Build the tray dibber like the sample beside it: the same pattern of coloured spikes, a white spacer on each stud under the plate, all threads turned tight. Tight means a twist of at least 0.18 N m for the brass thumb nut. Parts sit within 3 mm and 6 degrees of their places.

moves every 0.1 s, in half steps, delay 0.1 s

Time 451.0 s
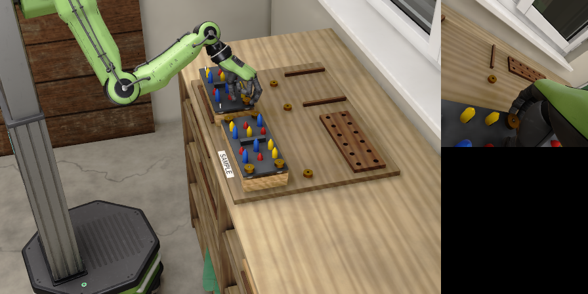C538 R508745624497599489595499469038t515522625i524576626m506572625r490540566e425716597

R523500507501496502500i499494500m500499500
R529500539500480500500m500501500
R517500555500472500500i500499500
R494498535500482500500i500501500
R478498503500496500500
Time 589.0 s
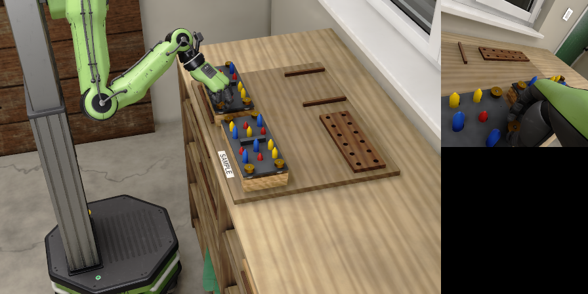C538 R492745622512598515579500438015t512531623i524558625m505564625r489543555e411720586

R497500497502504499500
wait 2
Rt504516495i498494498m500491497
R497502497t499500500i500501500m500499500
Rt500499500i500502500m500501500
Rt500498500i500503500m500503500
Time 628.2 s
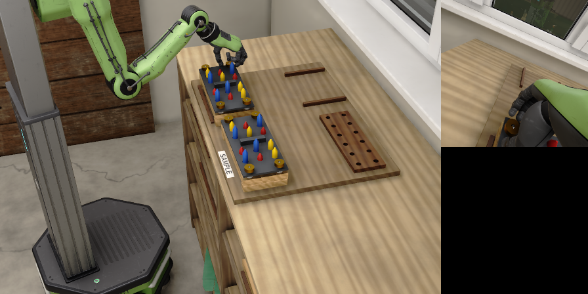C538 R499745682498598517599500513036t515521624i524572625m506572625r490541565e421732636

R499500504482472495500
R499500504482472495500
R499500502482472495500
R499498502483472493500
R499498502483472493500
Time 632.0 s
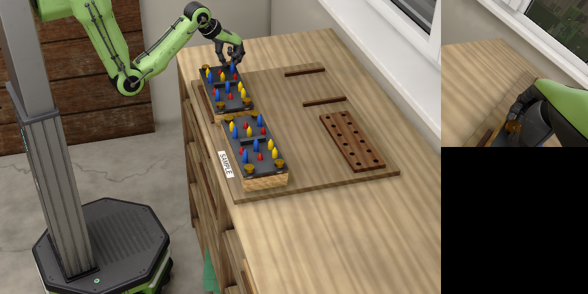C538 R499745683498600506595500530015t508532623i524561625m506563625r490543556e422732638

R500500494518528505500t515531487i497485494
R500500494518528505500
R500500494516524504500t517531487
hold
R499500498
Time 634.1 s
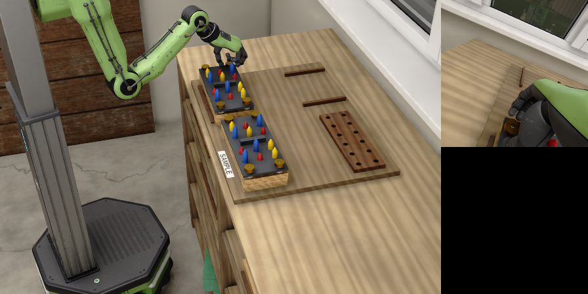C538 R499745682498598520600500510035t515522624i524572626m507572625r490540566e420732635

hold
R501500502491488499500
R499500504484478496500
R499498504482472495500
R499498504482472495500
R499500504482472495500
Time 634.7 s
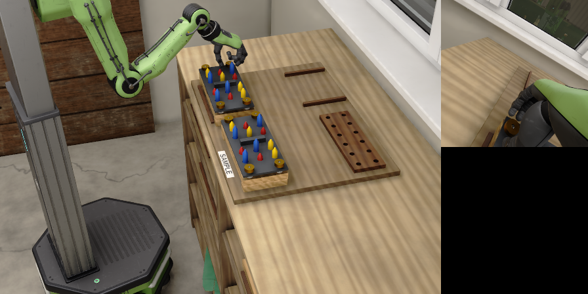C538 R499745682499600507596499528035t515522624i524572626m507572625r490540566e422732637

R499500502482472495500
R497500503483472493500
R497500503485472492500
R497500503484472490500
R499500502484472490500
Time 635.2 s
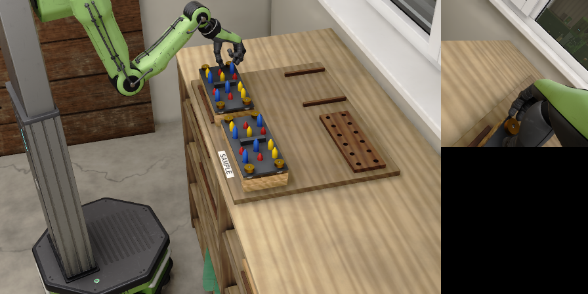C538 R499745682506599492585499552035t515522624i524572626m507572625r490540566e422732640

R497500503484472490500
R497500503484472488500
R497502503486472488500
R494502502488474487500
R496500501491484492500
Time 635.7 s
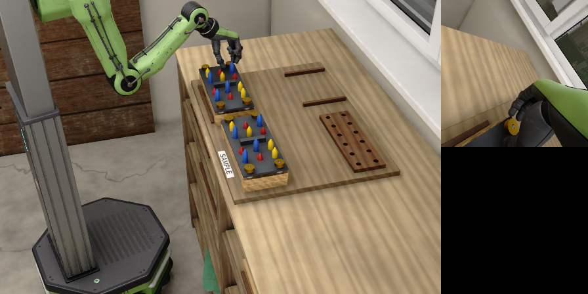C538 R499745683520596481569500573035t515522624i524572626m507572625r490540566e419732641

hold
hold
hold
hold
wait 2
R501500502
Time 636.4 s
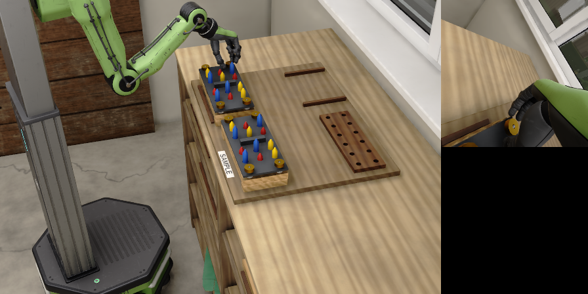C538 R499745683522596480567500574035t515522624i524572626m507572625r490540566e418732641

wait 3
Rt500505500i500494500m500495500
hold
Ri500493500m500495500
Rt500504500i500493500m500495500
Rt500504500i500493500m500495500
Rt500504500i499493500m500495500
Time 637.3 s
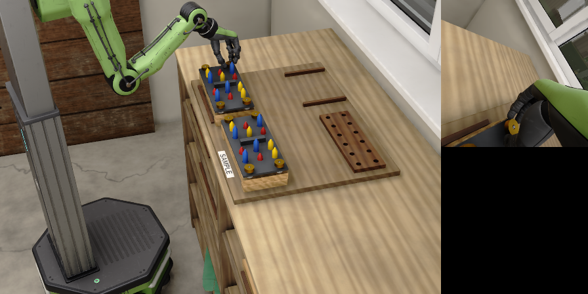C538 R499745683522596480567500574022t515528624i524563626m507566625r490540566e419732641

Rt501500500i499497499m500499500
Rt501512497i498492497m499495498r500500499
Rt503524492i498487495m499489495r500500497
Rt504532487i497483493m499485493
R499500498503506503500r500500497
R501500498509516508500t503531487i497482493m499484493r500500497
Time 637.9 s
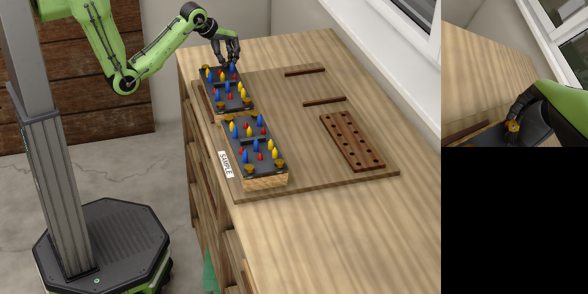C538 R499745683521596481568500573016t515531624i524560625m506563625r490540563e419732641

R503498497512524513500
R503498497514528512500r500500497
R503498497516530512500
R503498497516530512500t505528489i495486495m500485494r500501497
R503498497516528510500t506521492i496489496m500488495r500501497
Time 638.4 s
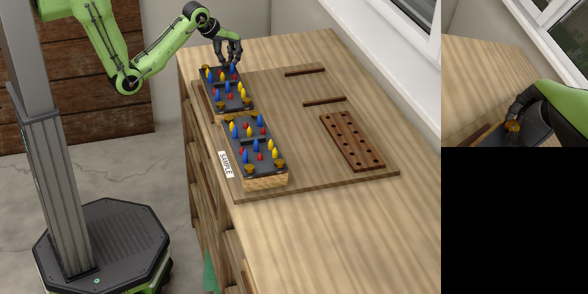C538 R499745683506599491584500554014t512531624i526559625m506563625r490540559e422732640

R503498497515528508500t507523492i496488496
R503498495517528507500t509526490i496486495m500486494r500501499
R503498495517528507500t510530488i496485494m500484493
R503498495517528507500t512531487m499483492r500502499
R500500494519530507500i496485493
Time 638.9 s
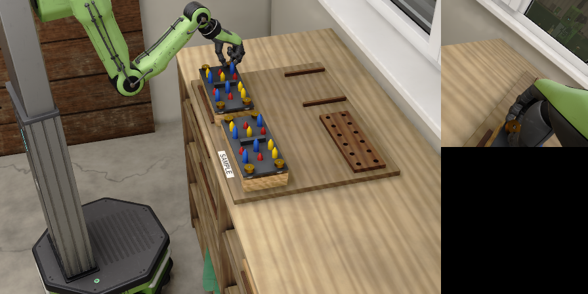C538 R499745683498600506595500530014t508532623i525558626m507564625r490542556e422732638

R500500494518530505500t514531487
R501500491520528504500
R501498491515522502500t517530487
R500498494507512502500
hold
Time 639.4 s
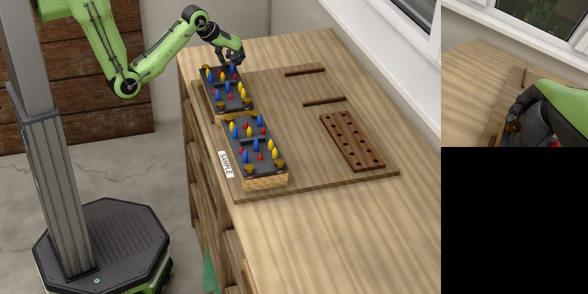C538 R499745683498598520599500511013t507533623i525558625m505564625r490543556e420732635

Rt518530487i496484493m500482492
hold
Rt510516496i498492497m500490497
Rt499500500i499500500m499500500
Rt499499500i499502500m499501500
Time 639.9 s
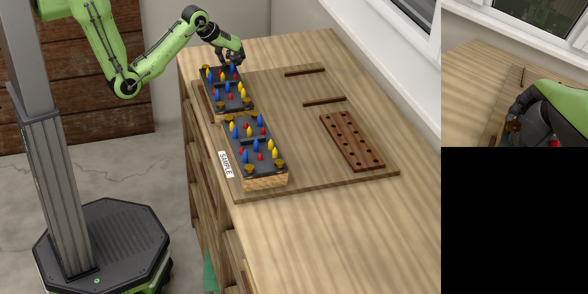C538 R499745683498598520599500510015t508532623i526559626m506564625r490543556e420732635

Rt500498500i499503500m500503500
R501500496t501497500i500503500m500503500
Rt503492500i500510499m500508500r500499502
Rt505492501i500512499m501506500r500499505
Rt506494501i499510499m501503500r500499505
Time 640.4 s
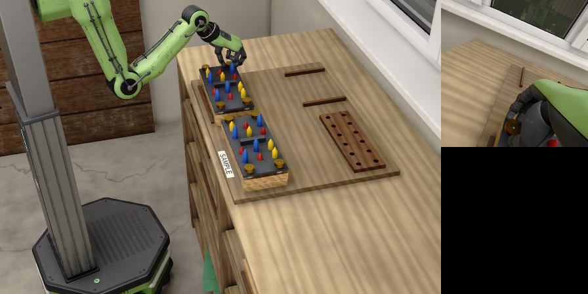C538 R499745682498598520600500510028t508526623i525567626m505571625r490543557e421732635

Ri499503500r500499505
Rt503499500r500499505
Ri499498500r500499504
Rr500499503
Rr500499502
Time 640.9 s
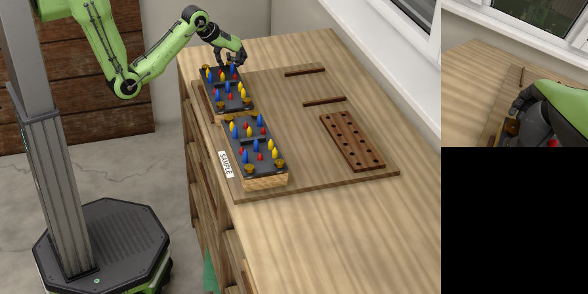C538 R499745682498598520599500510036t514521624i524572625m506572625r490540566e421732635

hold
hold
R500478500
R496458501
R485456498495492497500
R474468498489480497500
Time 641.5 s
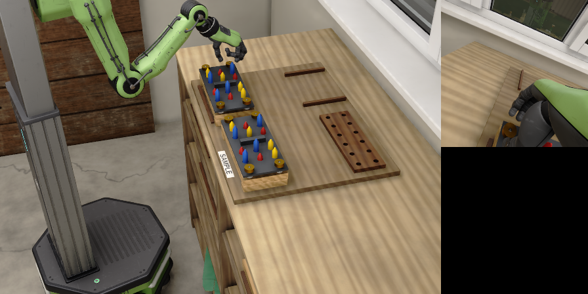C538 R498738682498598519599500512036t514521624i524572625m506572625r490540566e423732636

R472482498482474497500
R475492499482472497500
R479498500482472497500
R481500500484472495500
R481498500485470492500
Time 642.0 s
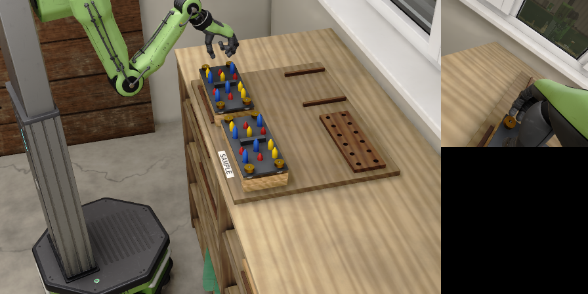C538 R492736681499600503593500537036t514521624i524572625m506572625r490540566e421732639

R481498500485470492500
R481498500485472492500
R479498500485472492500
R479498500485472492500
R477500499486472490500
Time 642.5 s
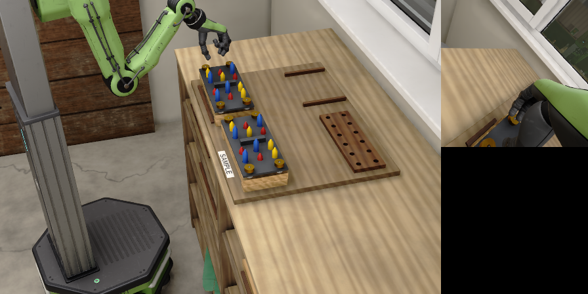C538 R486735680510599488578500563036t514521624i524572625m506572625r490540566e416733641

R472500498488472489500
R468502497488472489500
R472516496491480492500
R478528496
R489522497500498500500
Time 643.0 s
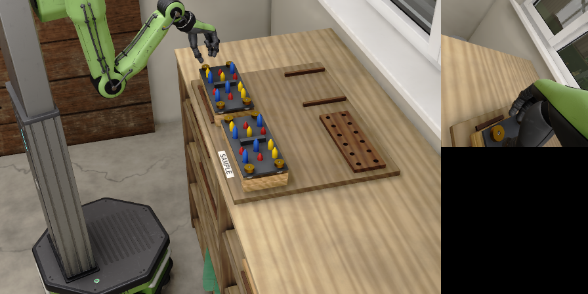C538 R480738679519597484566500575036t514521624i524572625m506572625r490540566e406734640

hold
hold
hold
R500510500
R499522498
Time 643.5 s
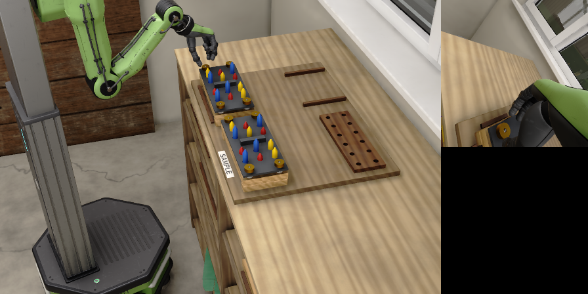C538 R480741679519597484566500575036t514521624i524572625m506572625r490540566e404734639

R499526498500502500500
R500524500
R500514500
hold
hold
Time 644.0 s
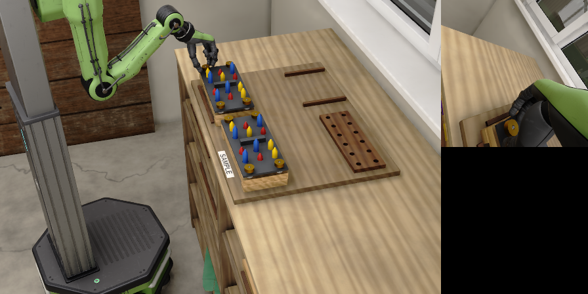C538 R480745678519597484566500575036t514521624i524572625m506572625r490540566e401734638

hold
Rt501504500i500496500m500495500
hold
Ri500496500m500495500
Rt500503500i500496500m500495500
Rt500503500i500496500m500495500
Rt500503500i500496500m500495500
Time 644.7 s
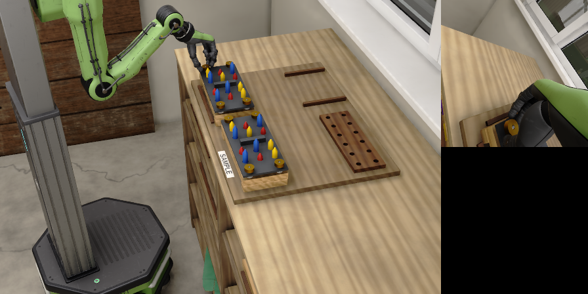C538 R480745678519597484566500575025t515526624i524566625m506565625r490540566e401734638

Rt500503500i500496500m500499499
Rt500504500i500496500m500500499
Rt500501500i500501500m500498499
Rt501511497i499495498m500492498r500500499
Rt502521493i498490496m500487495r500500497
Rt502521493
R500500500503506503500t502521493i499489497m499488495r500500497
R502500499509516510500t502522492m499488495r500500497
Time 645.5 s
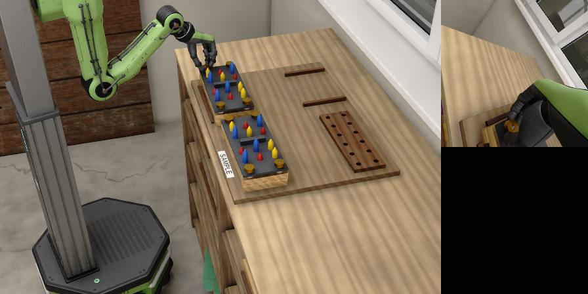C538 R480745678518597484567500574018t515530624i523562625m507562625r490540563e401734638

R502500499512526513500m499487495
R504500499514528512500t504524491i498489496r500500497
R504500499514528512500t505527490i497488496m500485494r500501497
R503498497514530512500t507530488i497487495m499484493
R503500497516530510500m499484493r500501497
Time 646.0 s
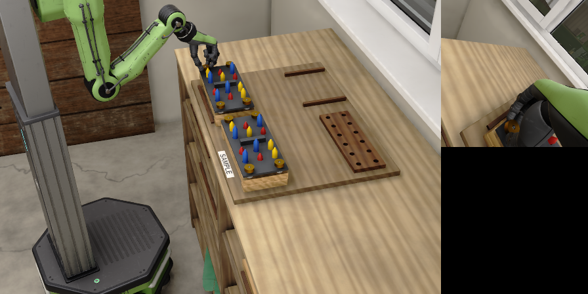C538 R480745678505600493582500557017t512530624i524561625m507562625r490541559e405734636

R503500497515530508500r500501498
R501500496517530507500t509531487
R501500496517530507500
R501500496517528507500r500501499
R501500496518528505500
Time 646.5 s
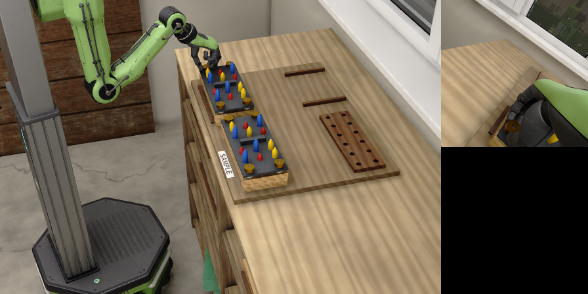C538 R480745678497599510595500530016t511530624i524561625m505561625r490542556e404734633

R501500496518528505500
R501500496520528504500t512530487
R501500498516522504500
R501500498509512501500
hold
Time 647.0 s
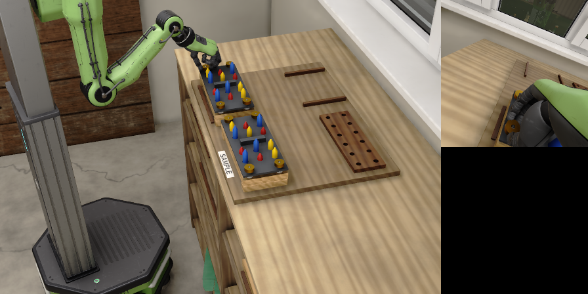C538 R480745678497597524599500511016t511531623i524561625m506562625r490543556e402734629

R501500502
Rt513530487i497486494
Rt507516496i498493498m500492497
Rt499500500i501500500m500499500
Rt500499500i500502500m500501500
Rt501498500i500503500m500503500
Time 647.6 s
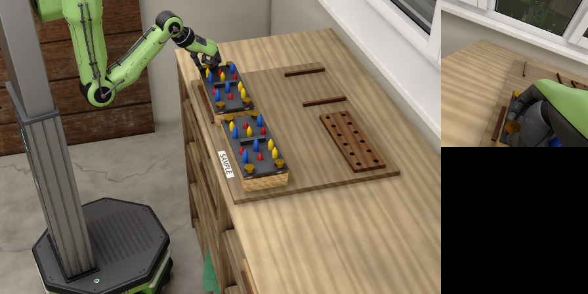C538 R480745678498597525599500511019t509528624i524562625m506563625r490543556e402734629

R500502500t501497500i500504500m500504500
Rt503493500i500508500m500508500r500499502
Rt504493500m500509500r500499505
Rt504496500i500505500m501509500r500499506
Rm501506500r500499505
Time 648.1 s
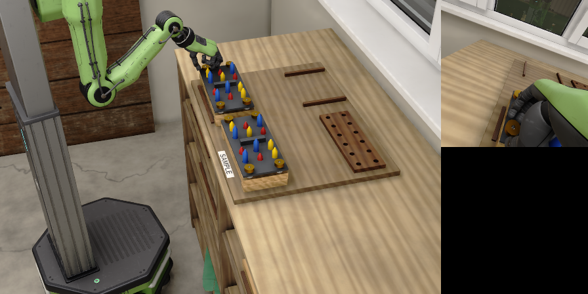C538 R480745678498597525599500510034t513522624i524570625m506571625r490542559e402734629

Rm501504500r500499505
R500500500496494499500t501500501r500499504
R499500502487484498500m500501501
R499500504482474497500m500499501
R500498506480472496500i500501500m500497500r500500501
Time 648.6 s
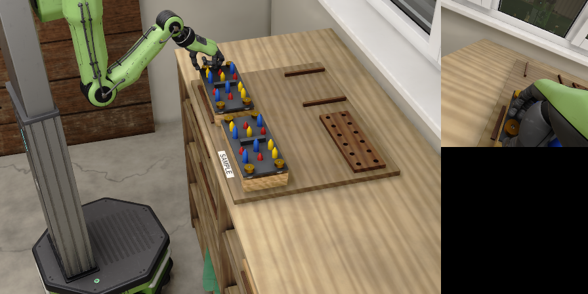C538 R480745678497598519598500518037t515521625i524571625m507576625r490540565e403734631

R499498504482472495500m500496500
R499500504482472495500
R499500504483472493500
R499498504485472492500
R497500503484472490500
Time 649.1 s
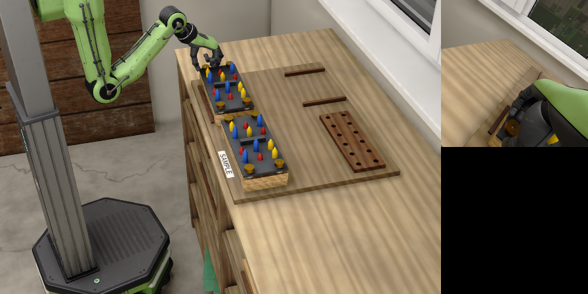C538 R480745678500600500589500546036t515521625i524572625m507571625r490540566e405734635

R497500503484470490500
R497500503484470490500
R497500503484472490500
R496500501486472488500
R496500501488472487500
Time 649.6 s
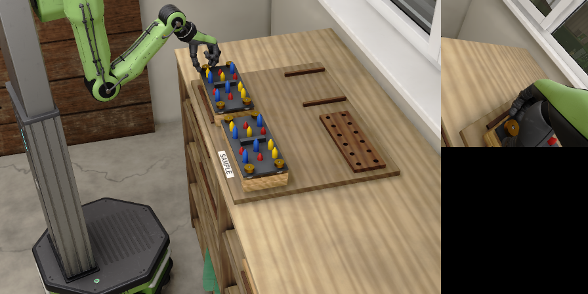C538 R480745678511599488575500566036t515521625i524572625m507571625r490540566e403734637

R497500503490478488500
hold
hold
hold
Rt500506500i500496500m500495500
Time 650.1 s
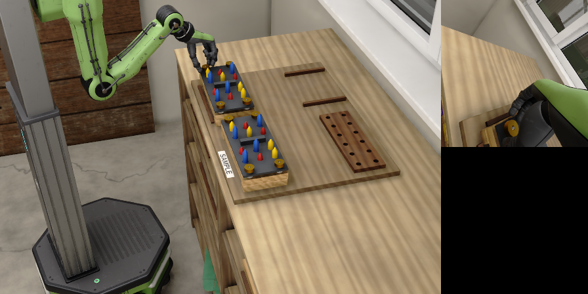C538 R480745679519597484566499575035t515521625i524572625m507571625r490540566e401734638

hold
Ri500496500m500495500
Rt500505500i500496500m500495500
Rt500505500i500496500m500495500
Rt500501500i500496500m500495500
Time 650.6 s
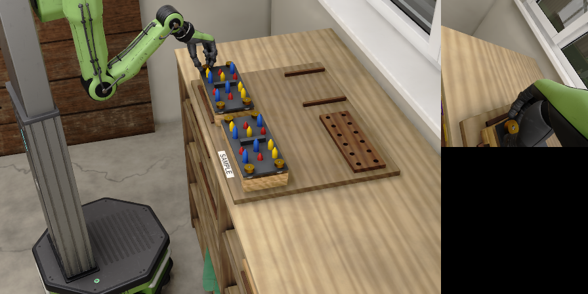C538 R480745679519597484566499575022t515528625i524566625m507564625r490540566e401734638

Ri500496500m500499500
Ri500496500
Ri500496500
Ri500496500
Rt500508498i499498499m500496498
Rt502520494i498493497m499491496r500500498
Rt503531488i497487495m499486493r500500497
Rt503533486i497485494m499484493
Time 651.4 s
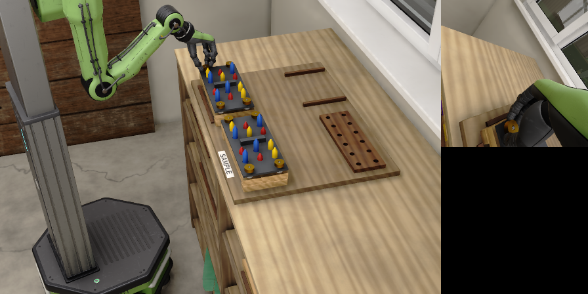C538 R479745679519597484566500575017t516530624i524561625m506562625r490540564e401734638

R502500499503506503500t503531487r500500497
R504500499507518508500r500500497
R506498498512526513500
R505498496514528512500r500500497
R505498496514530512500
